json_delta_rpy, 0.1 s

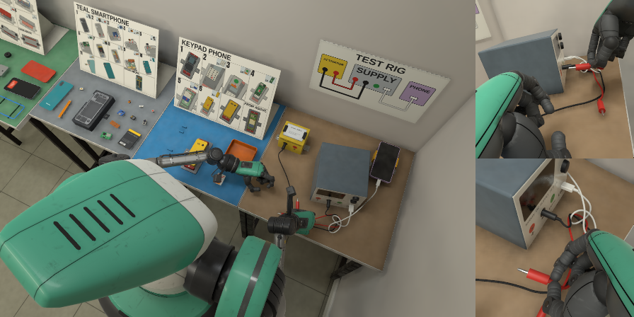R 346 -250 864, 40 33 -86, 29 -93 -22, 0, tips 18 38 106, 20 52 108, 7 44 63, -10 43 56, -22 42 51. L 386 -115 850, -24 -58 -78, -43 78 -45, 13, tips 17 -27 107, 17 -67 108, 6 -43 73, -10 -40 66, -22 -39 59. Base. Camera -41 -230 1988, 40 20 -89, 38 -92 -4

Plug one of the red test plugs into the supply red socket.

{"right": {"position": {"x": -0.5, "y": -6.3, "z": -1.3}, "rotation": {"roll": -4.0, "pitch": -0.7, "yaw": -0.6}}}
